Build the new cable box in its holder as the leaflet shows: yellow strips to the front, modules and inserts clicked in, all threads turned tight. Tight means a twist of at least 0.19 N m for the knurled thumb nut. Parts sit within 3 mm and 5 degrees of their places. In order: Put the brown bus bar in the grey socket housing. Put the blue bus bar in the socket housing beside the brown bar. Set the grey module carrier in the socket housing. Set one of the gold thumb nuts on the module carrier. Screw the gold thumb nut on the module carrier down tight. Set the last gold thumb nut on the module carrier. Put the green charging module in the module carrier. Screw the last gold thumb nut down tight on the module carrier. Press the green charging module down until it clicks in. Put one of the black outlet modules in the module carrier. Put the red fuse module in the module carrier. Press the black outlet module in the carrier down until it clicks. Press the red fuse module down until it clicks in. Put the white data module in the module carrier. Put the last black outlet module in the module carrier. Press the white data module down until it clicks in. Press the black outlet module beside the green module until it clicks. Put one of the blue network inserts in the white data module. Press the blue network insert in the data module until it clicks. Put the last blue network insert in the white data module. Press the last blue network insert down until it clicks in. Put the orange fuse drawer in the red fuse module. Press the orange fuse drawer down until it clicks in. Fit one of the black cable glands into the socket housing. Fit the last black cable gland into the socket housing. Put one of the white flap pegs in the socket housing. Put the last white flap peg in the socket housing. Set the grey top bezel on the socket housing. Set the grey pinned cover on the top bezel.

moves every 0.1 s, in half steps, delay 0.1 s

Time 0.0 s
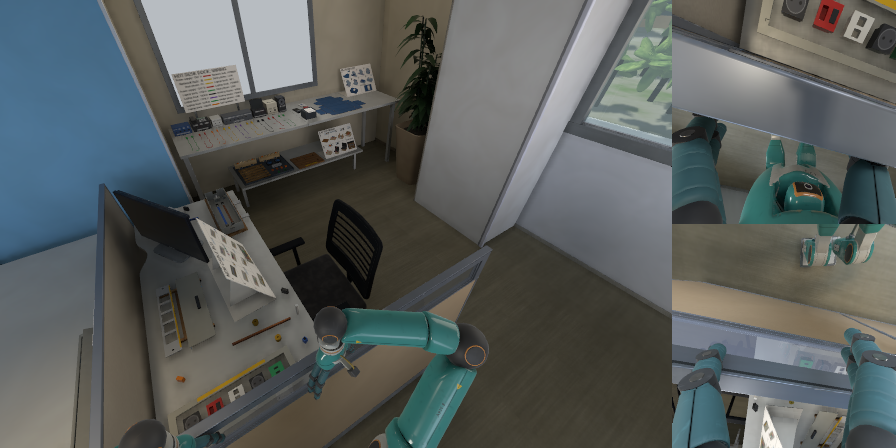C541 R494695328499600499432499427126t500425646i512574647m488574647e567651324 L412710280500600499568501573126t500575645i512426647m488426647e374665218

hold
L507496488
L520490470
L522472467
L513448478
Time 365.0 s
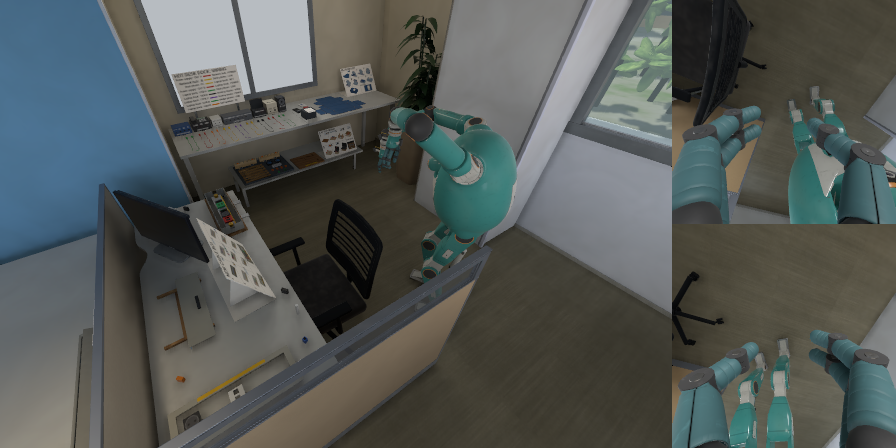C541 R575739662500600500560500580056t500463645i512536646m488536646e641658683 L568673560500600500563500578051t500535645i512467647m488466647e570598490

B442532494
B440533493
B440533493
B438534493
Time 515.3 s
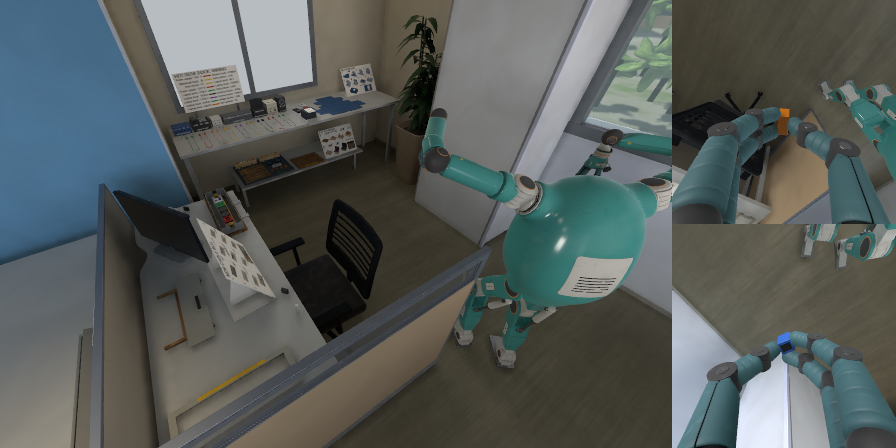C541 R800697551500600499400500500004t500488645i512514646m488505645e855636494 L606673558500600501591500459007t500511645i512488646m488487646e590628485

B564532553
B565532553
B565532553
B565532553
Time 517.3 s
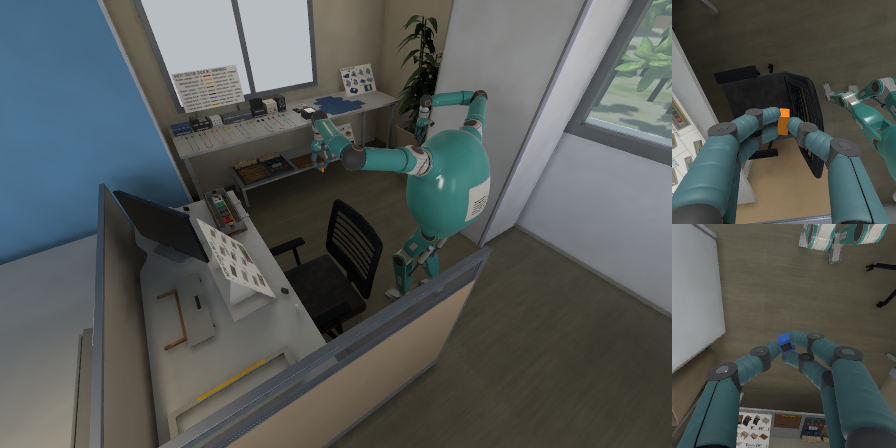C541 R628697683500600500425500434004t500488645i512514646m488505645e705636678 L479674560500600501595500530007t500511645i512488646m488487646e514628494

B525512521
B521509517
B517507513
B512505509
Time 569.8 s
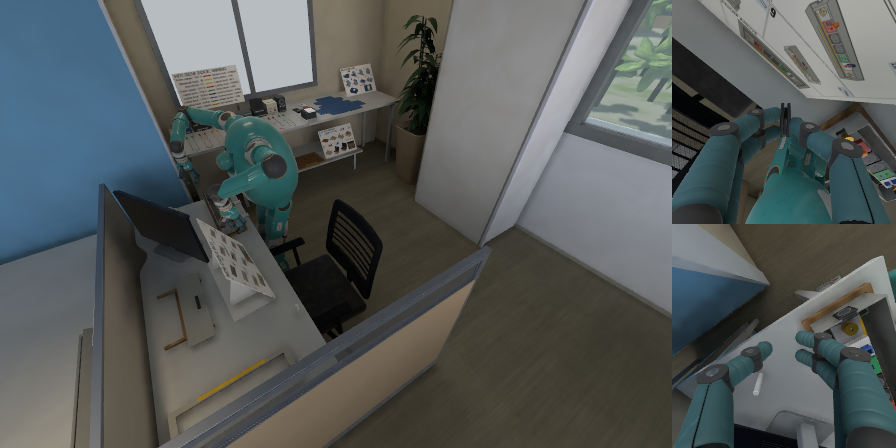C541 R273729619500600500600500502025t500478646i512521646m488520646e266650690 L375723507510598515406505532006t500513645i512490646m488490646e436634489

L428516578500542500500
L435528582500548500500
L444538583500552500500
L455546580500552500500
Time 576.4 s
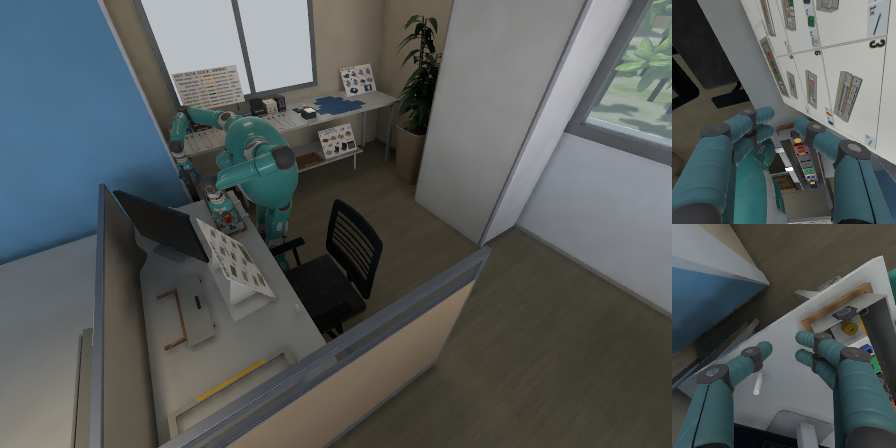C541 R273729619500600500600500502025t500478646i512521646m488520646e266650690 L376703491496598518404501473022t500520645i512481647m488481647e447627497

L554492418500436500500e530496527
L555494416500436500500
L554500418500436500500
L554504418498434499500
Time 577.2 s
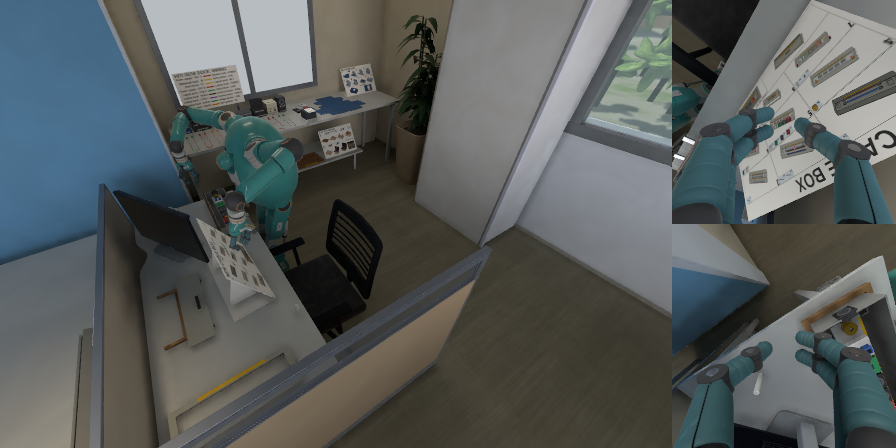C541 R273728619500600500600500502025t500478646i512521646m488520646e266650690 L399703454482598506472501404022t500520645i512481647m488481647e455624506

L563522433498436499500
L565524438498436499500
L564530443497434501500
L568534445497434501500
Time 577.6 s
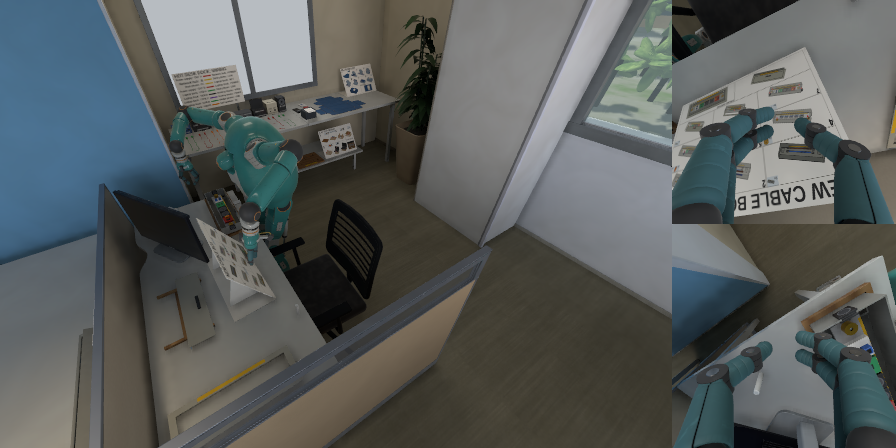C541 R273728619500600500600500502025t500478646i512521646m488520646e266650690 L413708439481598497522501402022t500520645i512481647m488481647e454625504

L568538452500436500500
L570542453500434500500
L572546457497436501500
L572548461497436501500
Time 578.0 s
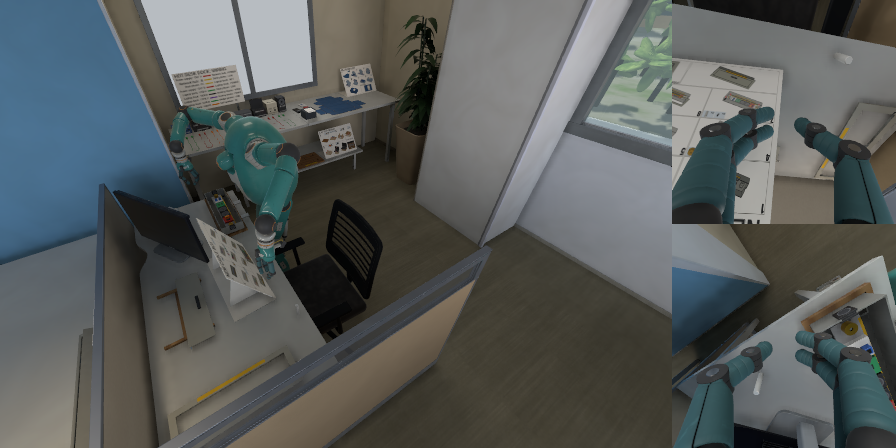C541 R273729619500600500600500502025t500478646i512521646m488520646e266650690 L428717428485598488567501426022t500520645i512481647m488481647e451626501

L571550463498434499500
L571552463498434499500
L572556461498436499500
L571556463498438499500
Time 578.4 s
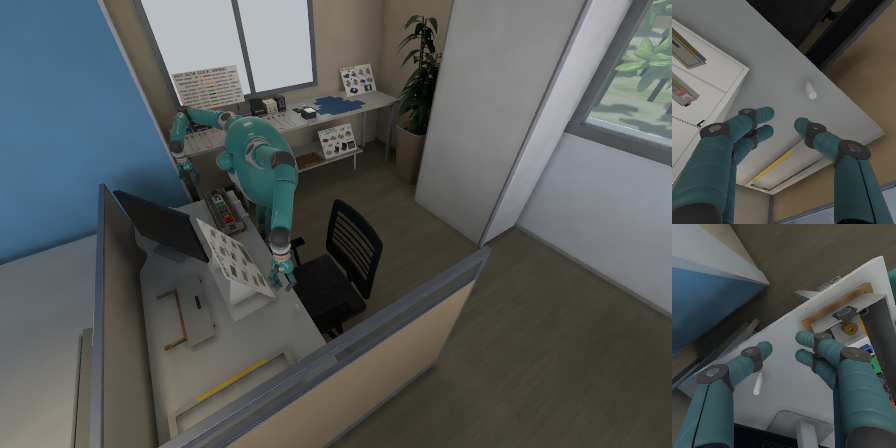C541 R273728619500600500600500502025t500478646i512521646m488520646e266650690 L444729419493598482595501468022t500520645i512481647m488481647e446632495

L557544471498450499500
L540530480498464499500
L521516489498480499500
hold
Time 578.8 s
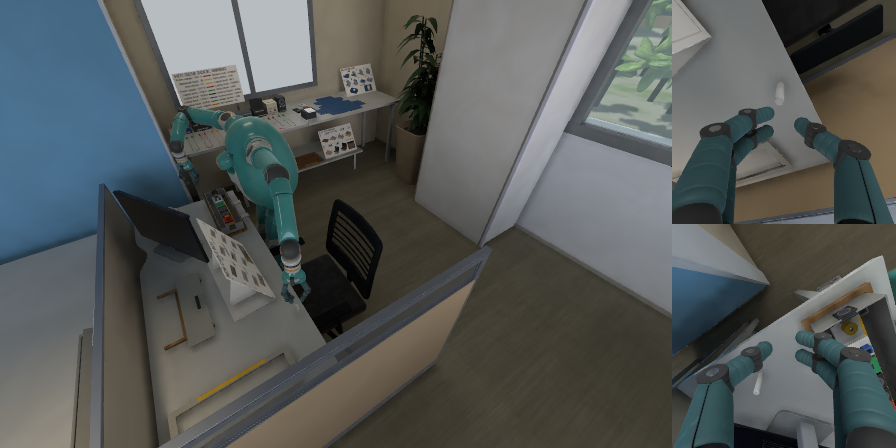C541 R273728619500600500600500502025t500478646i512521646m488520646e266650690 L455738413500598480600500502022t500520645i512481647m488481647e440643488

L501500498
hold
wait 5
R499500502
hold
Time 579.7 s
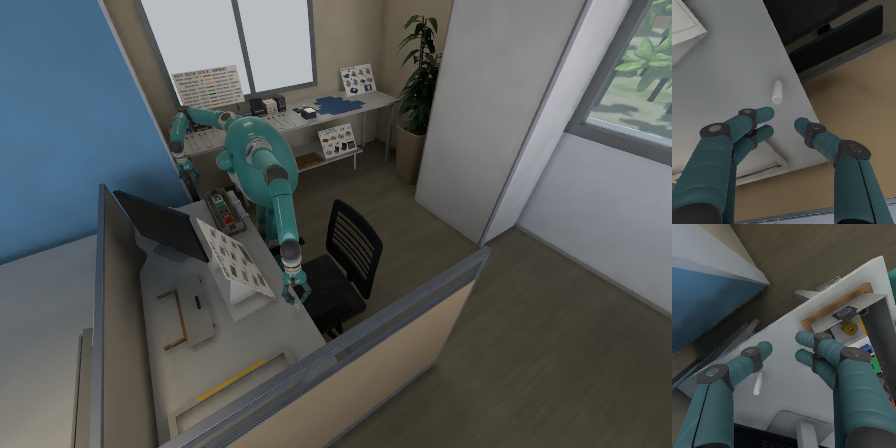C541 R273729619500600500600500502025t500478646i512521646m488520646e266650690 L456738412501598479600500503022t500520645i512481647m488481647e439644487

hold
hold
L491528507499500502500
L486554512
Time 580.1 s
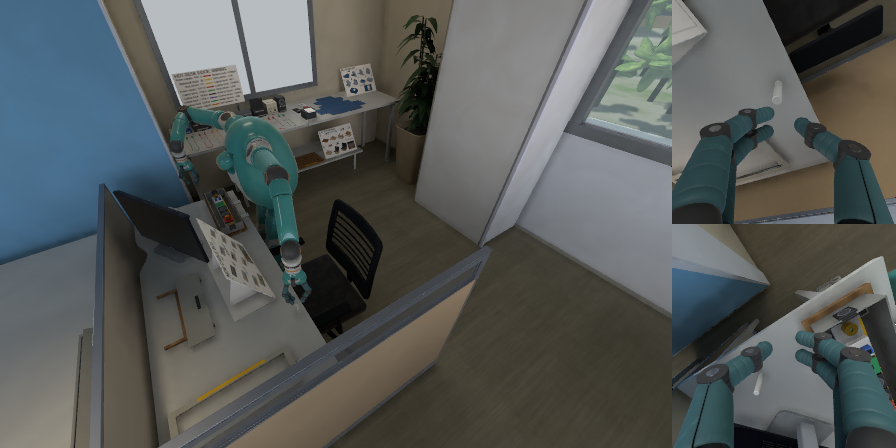C541 R273728619500600500600500502025t500478646i512521646m488520646e266650691 L456738412500598479600500503022t500520645i512481647m488481647e439644487

L490556508501502503500
L497540501
Re500498500 L500522500500500500500e488514493
hold
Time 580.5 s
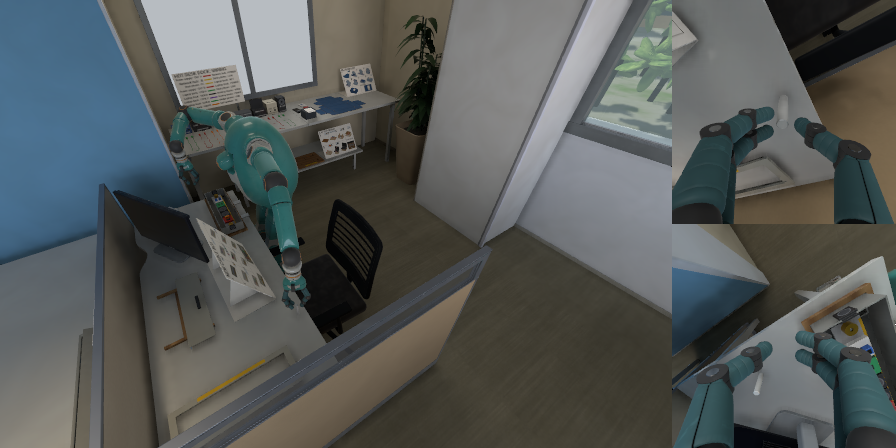C541 R273729619500600500600500502025t500478646i512521646m488520646e266650691 L454749414499598480600502502022t500520645i512481647m488481647e437649486

hold
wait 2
Lt500496500i500504500m500505500
Li500505500m500506500
Lt500496500i500505500m500506500
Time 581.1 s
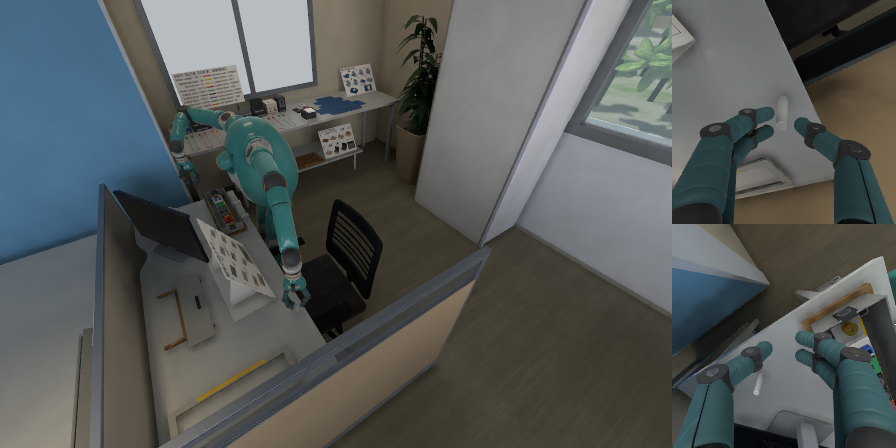C541 R273728619500600500600500502025t500478646i512521646m488520646e266650691 L454749414499598479600501502021t500519645i512482647m488482647e436650485

Lt500496500i500505500m500506500
Lt500496501i500505500m500506500
Lt500496501i500505500m500506500
Lt500495500i500505500m500506500
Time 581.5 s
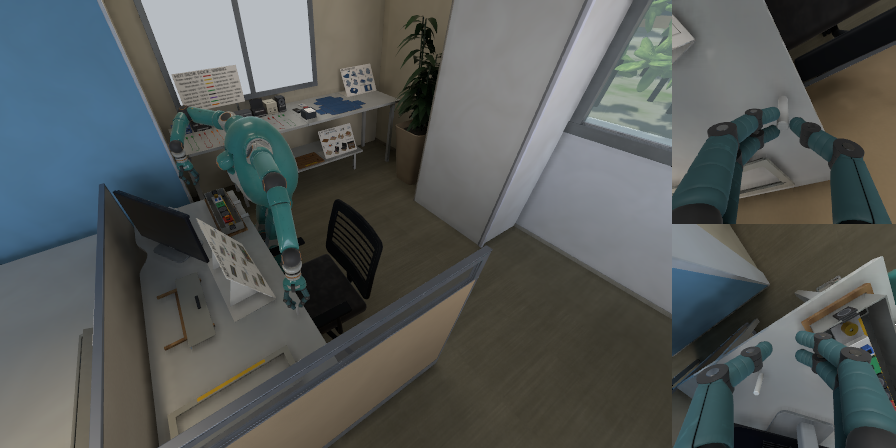C541 R273728619500600500600500502025t500478646i512521646m488520646e266650691 L454749414499598479600501502009t500514645i512488647m488489647e436649485

Lt500500499i500506500m500501499
Lt500497498i500502499m500503498
Lt500493497i500503498m500506497
Lt500490497i500503498m500507498
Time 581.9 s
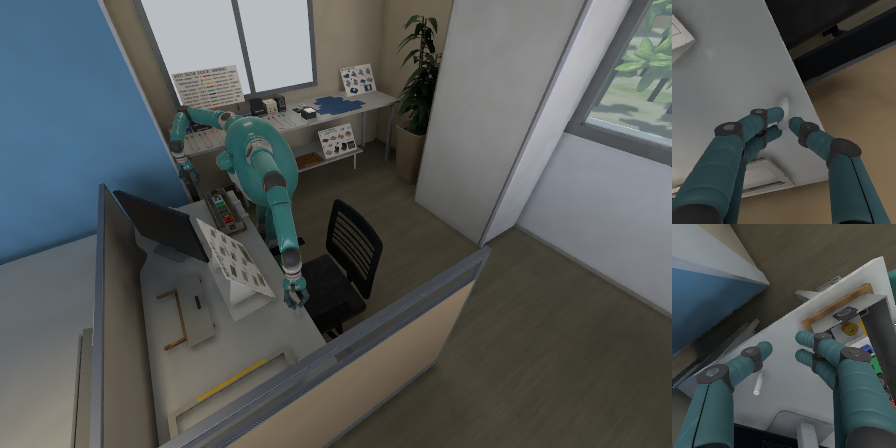C541 R273729619500600500600500502025t500478646i512521646m488520646e266650691 L454749414499598479600501502005t500514646i512492647m488491647e436649485

Lt500492497i500504498
Li500505498
hold
hold
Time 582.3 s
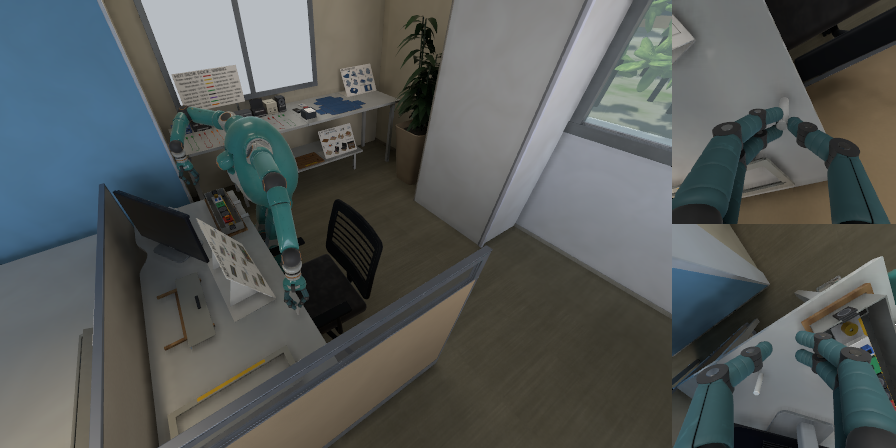C541 R273729619500600500600500502025t500478646i512521646m488520646e266650690 L454749414499598479600501502003t500511645i512491647m488491647e436649485

L500476500
L500446500
L501420503500504500500
L494410506500510500500
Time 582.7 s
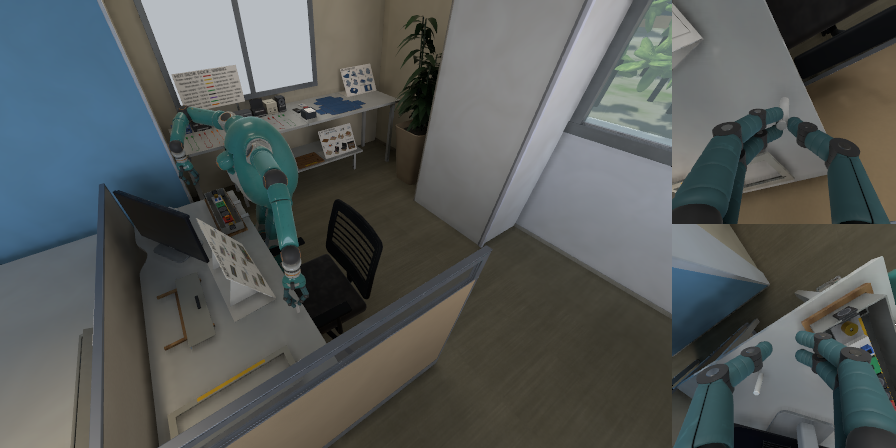C541 R273728619500600500600500502025t500478646i512521646m488520646e266650690 L454743414499598479600501502003t500511645i512491647m488492647e438645487

L474414512500524500500
L451422524500540500500
L437438532500554500500
L429448537500564500500t500493497i500507497m500507497
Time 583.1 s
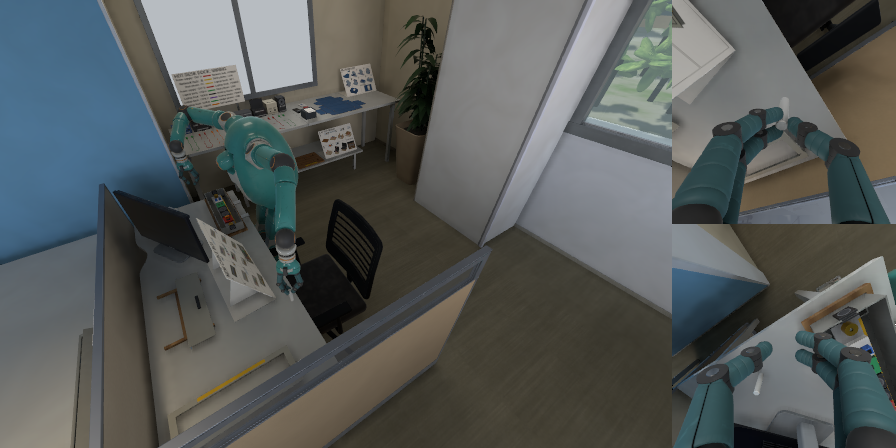C541 R273728619500600500600500502025t500478646i512521646m488520646e266650690 L448725417495598479599501484003t500511645i512491647m488492647e447632495

L426454538500568500500t500492497m500508497
L426456538500568500500t500491497i500508497
L429460541503568499500e520492521
L431462545503568499500i500507497e519496518
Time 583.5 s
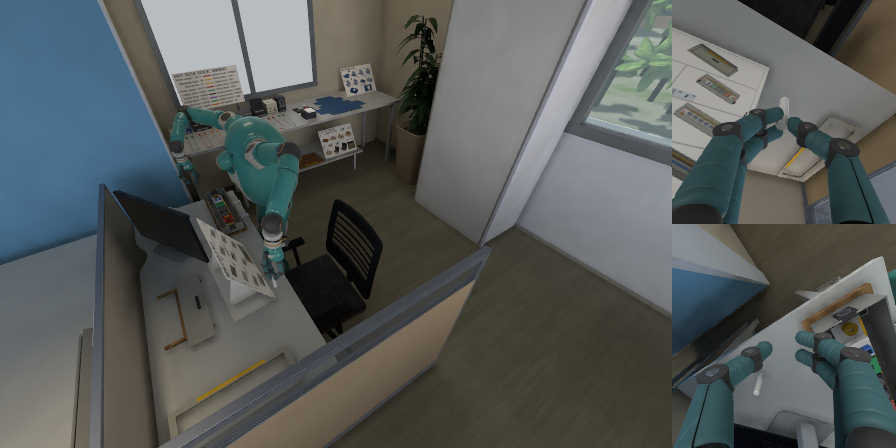C541 R273729619500600500600500502025t500478646i512521646m488520646e266650690 L432714426486598483578500438003t500511645i512492647m488492647e453626503

L435466547502566501500t500492497i500505498m500507497e515496518
L434472552502566501500t500493497
L434474556502568501500
L436476560500568500500i500504498m500506497
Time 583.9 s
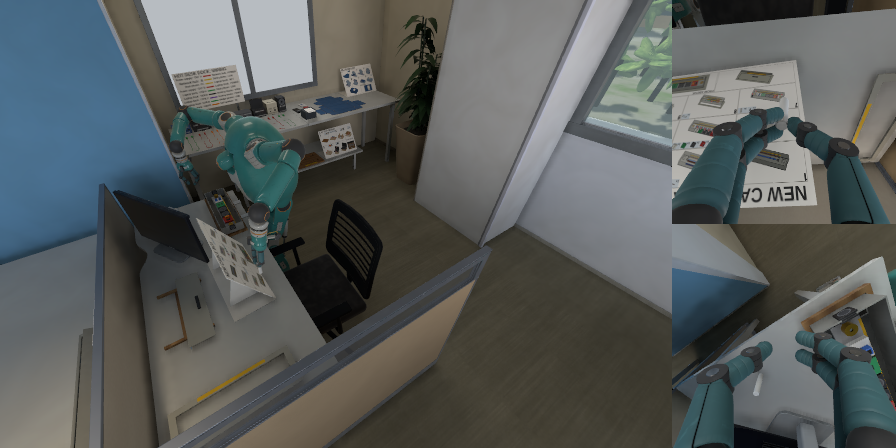C541 R273729619501600500600499502025t500478646i512521646m488520646e266650690 L417706437480598493536501407003t500511646i512492647m488492647e456625506

L438482565500566500500i500505498
L435484571502566501500
L433488577502566501500e504508500
L436492581502566501500m500507497
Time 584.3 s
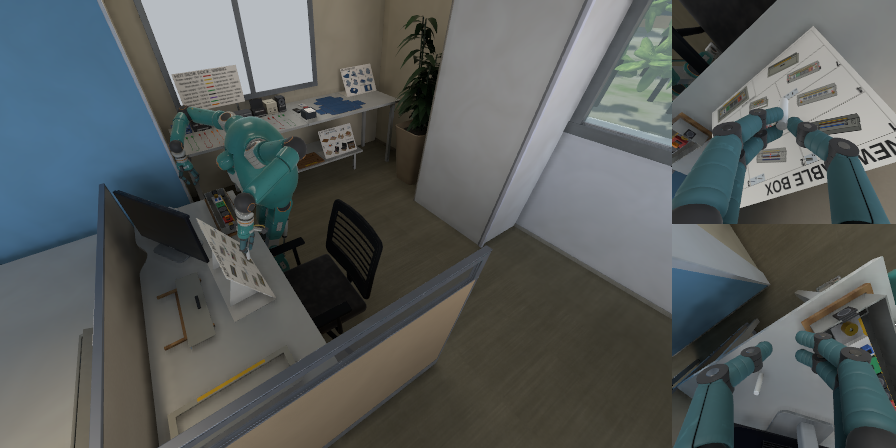C541 R273728619500600500600500502025t500478646i512521646m488520646e266650690 L403701452479598504485500401003t500511646i512491647m488492647e457624508

L436496585502566501500
L435500589502564501500
L435500589502560501500
L436500588502558501500
